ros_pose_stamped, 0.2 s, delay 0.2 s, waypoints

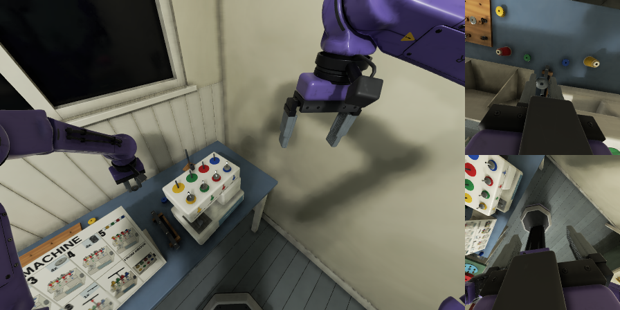R 389 -169 1267, 0 0 -100, 0 -100 0, 94. L 514 384 948, 0 20 -98, 68 -72 -15, 27. Base. Camera 133 -2 1466, 73 -2 -68, -3 -100 0
right_pose: {position: {x: 0.3889, y: -0.1694, z: 1.2674}, orientation: {x: -1.000, y: 0.000, z: 0.000, w: 0.000}}
right_gripper: {position: 0.0940}
left_pose: {position: {x: 0.5142, y: 0.3837, z: 0.9483}, orientation: {x: -0.926, y: -0.364, z: -0.040, w: 0.094}}
left_gripper: {position: 0.0266}
base: {forward: 0.0000, left: 0.0000, turn_left: 0.000}

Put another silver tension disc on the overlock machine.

right_pose: {position: {x: 0.3892, y: -0.1692, z: 1.2670}, orientation: {x: -1.000, y: 0.000, z: -0.001, w: 0.001}}
left_pose: {position: {x: 0.5381, y: 0.3152, z: 0.9792}, orientation: {x: -0.950, y: -0.304, z: -0.023, w: 0.073}}
left_gripper: {position: 0.0004}
